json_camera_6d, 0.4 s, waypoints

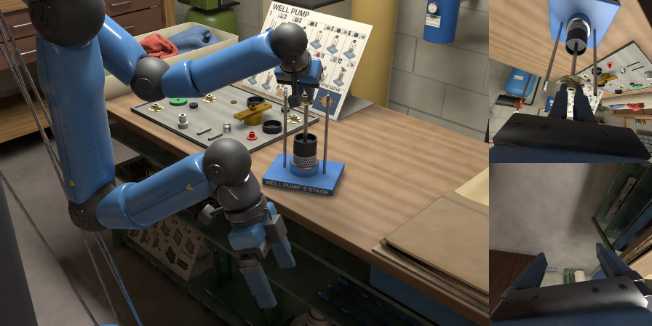R 53 194 1005, 36 87 34, 35 -46 81, 94. L 142 -167 1414, 24 34 91, -94 -16 31, 16. Base. Camera 794, -2 -87 -49
{"right": {"position": [0.053, 0.194, 1.005], "rotation": [-0.864, 0.170, 0.474, 0.354, -0.463, 0.813], "gripper": 0.094}, "left": {"position": [0.142, -0.167, 1.414], "rotation": [-0.246, 0.928, -0.279, -0.939, -0.157, 0.306], "gripper": 0.016}, "base": [0.000, 0.000, 0.000]}

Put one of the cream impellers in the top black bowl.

{"right": {"position": [0.052, 0.192, 1.005], "rotation": [-0.864, 0.171, 0.474, 0.354, -0.463, 0.813], "gripper": 0.094}, "left": {"position": [0.149, -0.172, 1.434], "rotation": [-0.243, 0.929, -0.279, -0.939, -0.153, 0.308], "gripper": 0.013}, "base": [0.000, 0.000, 0.000]}
